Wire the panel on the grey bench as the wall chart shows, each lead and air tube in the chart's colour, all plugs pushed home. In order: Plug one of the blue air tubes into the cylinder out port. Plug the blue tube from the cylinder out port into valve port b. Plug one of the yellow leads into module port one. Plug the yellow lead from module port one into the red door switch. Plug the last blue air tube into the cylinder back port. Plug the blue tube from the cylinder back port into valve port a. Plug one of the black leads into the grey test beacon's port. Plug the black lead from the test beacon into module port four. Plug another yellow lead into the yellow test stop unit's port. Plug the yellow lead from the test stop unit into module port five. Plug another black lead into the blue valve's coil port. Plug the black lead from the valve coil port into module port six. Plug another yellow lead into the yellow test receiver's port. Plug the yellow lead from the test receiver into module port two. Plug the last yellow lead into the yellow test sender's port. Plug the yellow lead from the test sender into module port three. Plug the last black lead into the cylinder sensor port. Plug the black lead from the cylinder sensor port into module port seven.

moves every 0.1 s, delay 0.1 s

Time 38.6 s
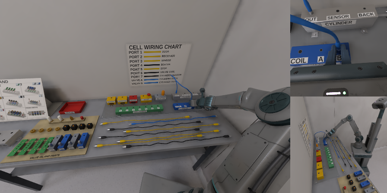C537 R595632406494565576599498510011e588540293 E514537

R501513500
R500501500499500500500
hold
R500501500
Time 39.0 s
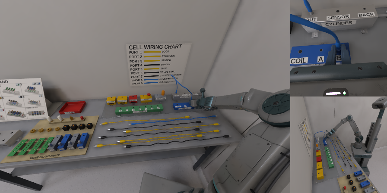C538 R595631406493564576599499510011e589541291 E514537

hold
hold
hold
R500500500499501499500
hold
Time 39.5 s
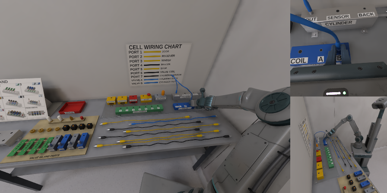C538 R595631406493565576599498510011e587540292 E514537

R500499500499500500500
hold
hold
hold
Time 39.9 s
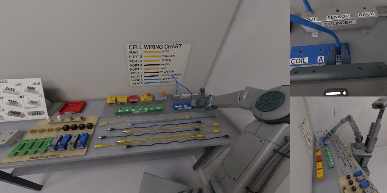C538 R595631406494566575599498510011e585539293 E514537

R500499499500500500511
hold
hold
hold
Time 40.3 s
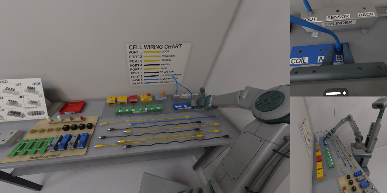C538 R595631406494566575600498510022e585539293 E514537

R501499498
R501495494
R501488486500501500500
R501479477499501500500
